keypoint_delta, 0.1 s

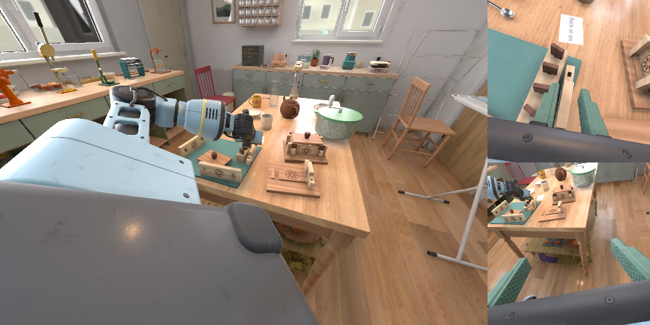R 288 134 -175, 6 40 92, 100 -3 -5, 110. L 38 389 672, 20 69 70, 96 -1 -27, 27. Base. Head 69 37. Camera 489, 0 60 80, 100 0 0

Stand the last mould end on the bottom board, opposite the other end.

R500500500 L500508499500502499500502499 E500500
